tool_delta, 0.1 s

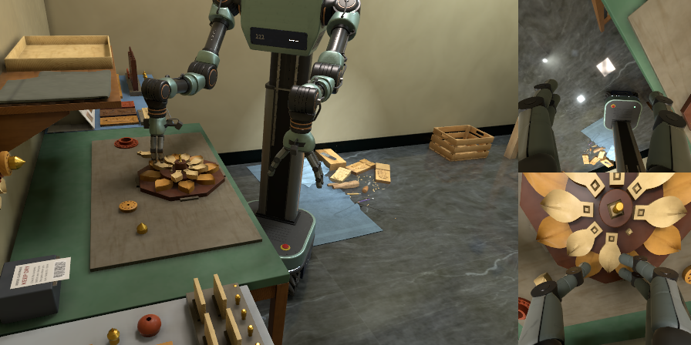R -315 626 1280, -1 100 0, 8 0 -100, 40, tips 0 -29 145, 12 28 146, -12 28 147. L 136 559 1046, 0 100 0, -94 0 33, 126, tips 0 75 145, 12 -74 147, -12 -74 147. Base. Camera 720, 2 47 88, 100 -5 0

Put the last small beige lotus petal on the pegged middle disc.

R489476497500501457501t500500500i500500500m500499500 L500500500500500500500 B500500500
